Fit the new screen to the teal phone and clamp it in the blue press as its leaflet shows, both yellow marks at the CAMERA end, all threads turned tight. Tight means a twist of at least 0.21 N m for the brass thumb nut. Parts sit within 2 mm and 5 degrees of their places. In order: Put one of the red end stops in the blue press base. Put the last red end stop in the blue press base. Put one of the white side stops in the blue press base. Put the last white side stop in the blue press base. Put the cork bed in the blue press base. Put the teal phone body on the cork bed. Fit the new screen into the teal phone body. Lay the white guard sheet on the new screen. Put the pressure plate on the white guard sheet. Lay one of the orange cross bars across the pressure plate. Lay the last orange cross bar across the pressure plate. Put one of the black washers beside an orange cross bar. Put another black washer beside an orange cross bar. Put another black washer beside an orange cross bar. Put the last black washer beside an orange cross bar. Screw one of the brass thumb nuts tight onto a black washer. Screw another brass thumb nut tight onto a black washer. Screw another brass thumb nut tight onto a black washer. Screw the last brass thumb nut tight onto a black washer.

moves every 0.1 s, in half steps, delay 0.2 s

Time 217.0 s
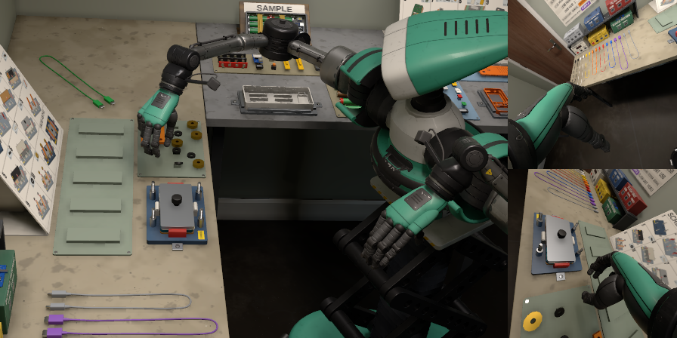C536 R476793676502600500445501416035t515521625i524571625m506572625r490540566l479540559e545755754 L593751545500600501588500547096t515512623i521394624m504394625r487393622l472396602e684750542

R481498556500538500500
R481500556502538500500
R480500558502536500500
R480500558502536500500
R478502561500538502500
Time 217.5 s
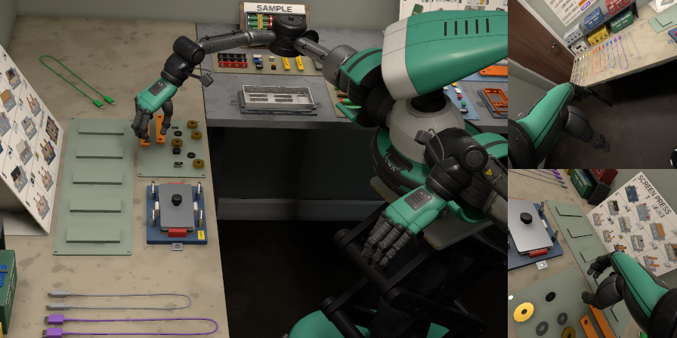C536 R471793691502600500420501440035t515521625i524571625m506572625r490540566l479540559e551755760 L593751545500600501588500547096t515512623i521394624m504394625r487393622l472396602e684750542

R479508563500538502500
R479516563500538502500
R481526562502536500500
R484538549502532500500
R488542535502526500500
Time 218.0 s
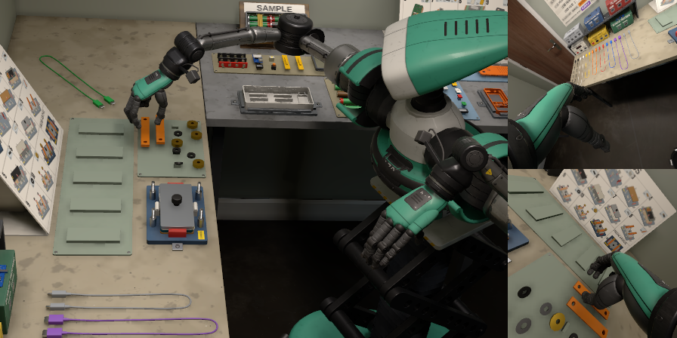C536 R465795707501600500405501470035t515521625i524571625m506572625r490540566l479540559e555755764 L593751545500600501588500547096t515512623i521394624m504394625r487393622l472396602e684750542

R493540517500518500500
R497528507500512500500
R500516502
hold
hold
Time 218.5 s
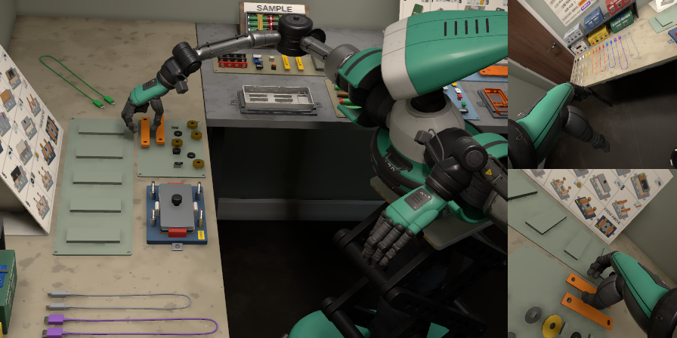C536 R463804713502600500401502488035t515521625i524571625m506572625r490540566l479540559e556756764 L593751545500600500588500547096t515512623i521394624m504394625r487393622l472396602e684750542

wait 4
R504510499t500501499i500499500m500499500
R506520499t500509499i499497500m500497500r500500499
R504524499t500503500i500499500m500499500r499500500
R500520500t500504500i500499500m500498500
R500512500t501513497i500493499m500493498r500501498l500500498
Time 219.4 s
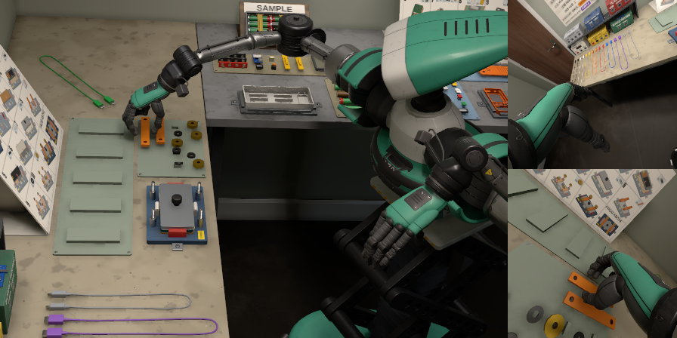C536 R463807713502600500401502488032t515524624i524570625m506570625r490540566l479540559e556756764 L593751545500600500588500547096t515512623i521394624m504394625r487393622l472396602e684750542

Rt500501500i500500501m500499500r501500500l500499500
R500500500t500507498i499496499m500497499r500500499l500500499
Rt499493501i500501500m500502501r500500501l500500501
Rt499498501i500497500m500499501
Rt500496501i501502500m500497501
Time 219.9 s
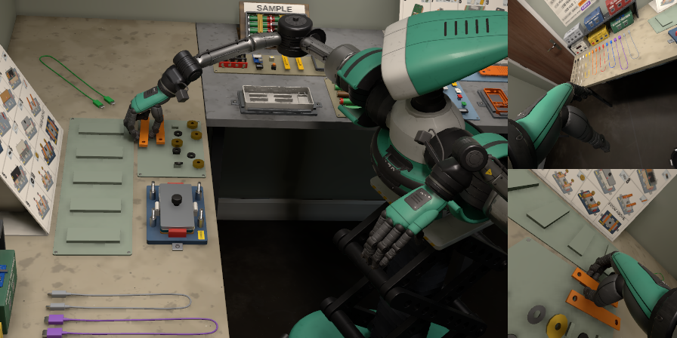C536 R463809713502600500401502488021t516531623i524568625m506567624r490540565l479539558e556756764 L593751545500600500588500547096t515512623i521394624m504394625r487393622l472396602e684750542

Ri500502500
Rm500495500
Rt500499500m500495500
Rt500505499i500499500m500498499
Rt501517496i499493499m500494497r500500498l501500499
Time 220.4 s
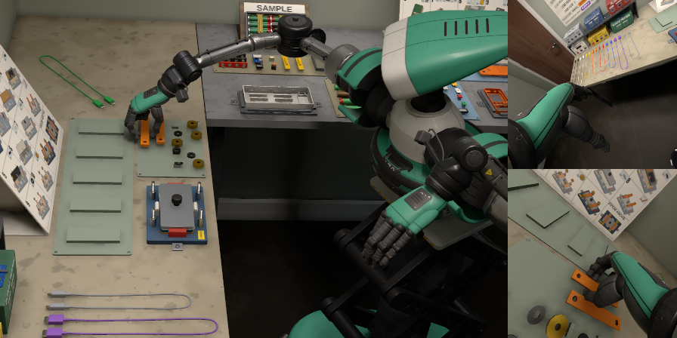C536 R463810713502600500401502488024t515527624i524569625m506563625r490540566l478539559e556756764 L593751545500600500588500547096t515512623i521394624m504394625r487393622l472396602e684750542

Rt503528491i499487497m499490495r500500497l501500497
Rt502527489i499487496m499486493
Rt502527489i499487496m499483492r500500497l501500497
Rm499482492r500500497
Rl500500498
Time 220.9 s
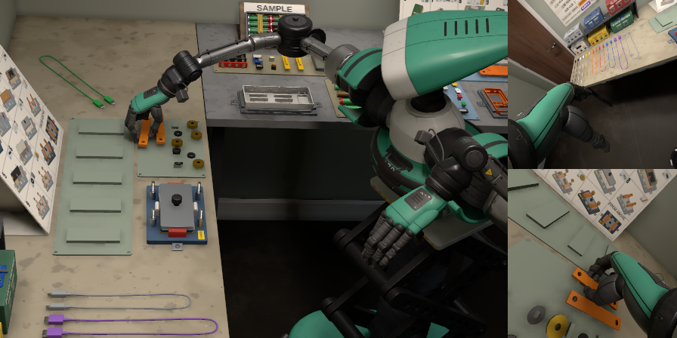C536 R463810713502600500401502488016t516532623i524565625m506563625r490540563l479539557e556756764 L593751545500600500588500547096t515512623i521394624m504394625r487393622l472396602e684750542

Rm499483492r500500497l500500498
R502494500
R502474500500496502500r500501497l500501498
R501448496500490502500
R506432487500478500500
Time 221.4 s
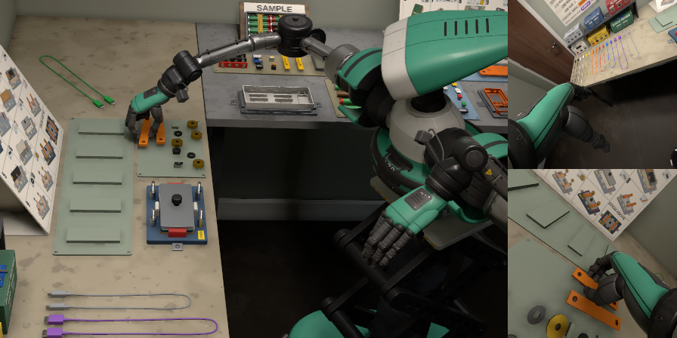C536 R463809713502600500401502488016t516532624i524564625m505562625r490540559l479540554e556756764 L593751545500600500588500547096t515512623i521394624m504394625r487393622l472396602e684750542

R514428473500468500500t501527488r499501499l500501499
R519440460500462500500
R524458449500462500500
R527474444500462500500t501527489i498488496r500501499l500501499
R527484444500460500500
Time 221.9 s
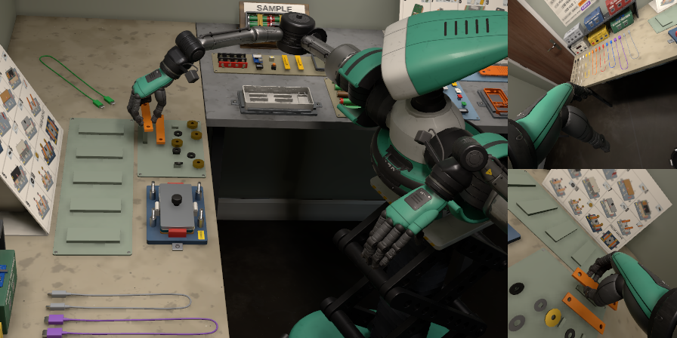C536 R466794708501600501405501467016t516532624i524564625m505562625r490542557l478541552e557755765 L593751545500600500588500547096t515512623i521394624m504394625r487393622l472396602e684750542

R527492444500460500500
R527496446500462500500
R525498447500462500500
R525498449500462498500
R525500449500462498500
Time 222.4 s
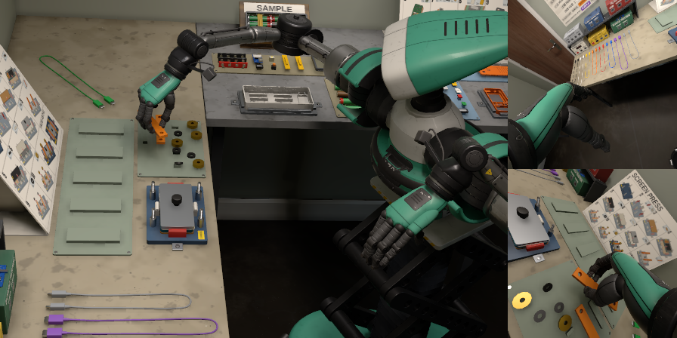C536 R473791694500600501423501437016t516532624i523564624m505562625r490542556l478542551e554755763 L593751545500600500588500547096t515512623i521394624m504394625r487393622l472396602e684750542

R525500449500462500500
R525500449500460500500
R525500449500462500500
R525500447500462500500e475500476
R525500445500462500500t500527489r500501500e475498474
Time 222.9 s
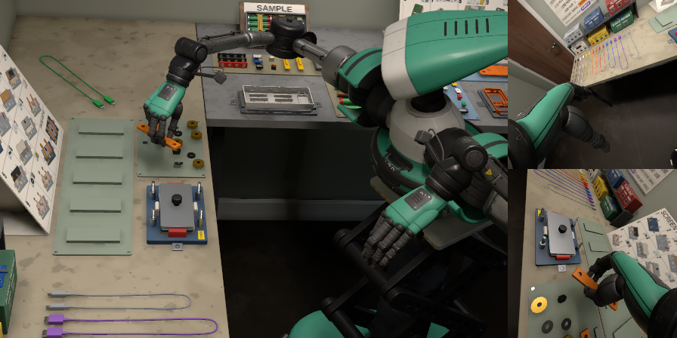C536 R480790680500600501449501414016t516532624i523564624m505562625r490542556l478542551e549756759 L593751545500600500588500547096t515512623i521394624m504394625r487393622l472396602e684750542

R527498444500462500500
R528500442500462500500
R530502440500462500500
R532504438498462500500
R530508440500466500500
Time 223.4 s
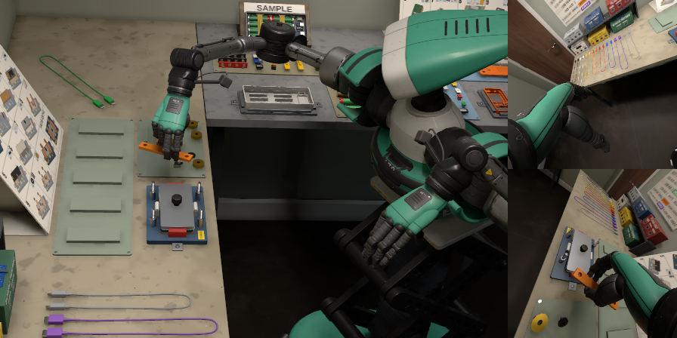C536 R487791666499600501481501402016t515532623i523564624m505562625r490543556l478542551e543756751 L593751545500600500588500547096t515512623i521394624m504394625r487393622l472396602e684750542

R525512447500472500500
R520518462500480500500
R513520479500486500500
R505512491e497496496
Re498494498
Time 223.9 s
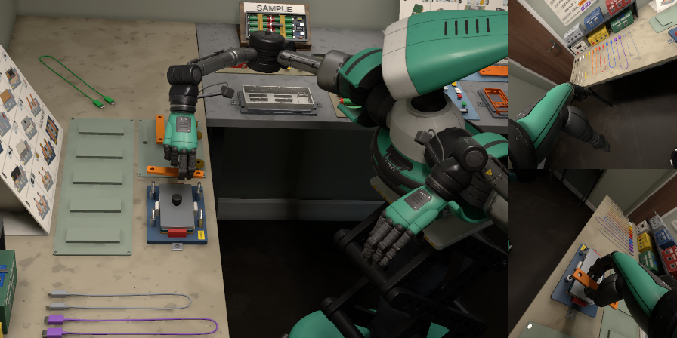C536 R494793652499600500509500400016t515532624i523564624m505562625r490543556l478542551e537759742 L593752545500600500588500547096t515512623i521394624m504394625r487393622l472396602e684750542

R500498500
hold
hold
hold
hold
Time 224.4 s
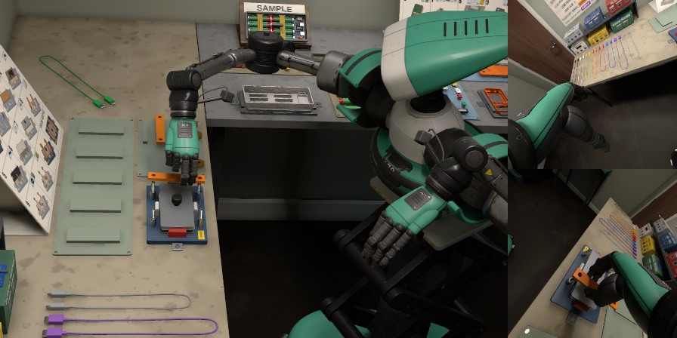C536 R494795651499600500512500401016t515532624i523564624m505562625r490543556l478542551e536759741 L593751545500600500588500547096t515512623i521394624m504394625r487393622l472396602e683751542

hold
R500500502498494500500
R498504502494486501500
R498510502494484501500
R500512502496490501500
R500512500
R500510500
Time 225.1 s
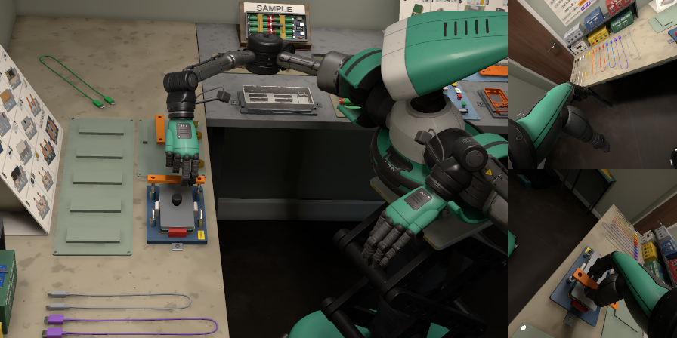C536 R494796651499600497519497402016t515532624i523564624m505562625r490543556l478542551e536759741 L593751545500600500588500547096t515512623i521394624m504394625r487393622l472396602e683751542

R500510500t500526489
R502512500
R502512500
R500510500
R500510502
